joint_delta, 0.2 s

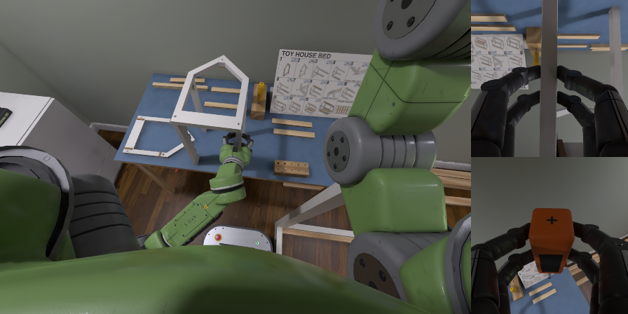R joints -8 88 56 23 20 -136 147, 621 -245 901, 80 -38 -46, -41 -91 3, 34, tips 19 -22 144, 18 28 147, -18 26 146, -18 -24 144. L joints -48 -31 22 127 -14 -89 -23, 438 41 245, 85 -1 -52, 2 100 1, 10, tips 19 12 145, 18 -14 146, -18 -13 146, -18 13 145. Torso joints 751. Base. Camera 95 8 817, 43 6 -90, 13 -99 0

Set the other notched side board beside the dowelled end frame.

R499501500500500499500485t500536480i497444463m497446465r497551462 L499499500501499500501490t500464475i499552455m499551454r499451459 B500500500
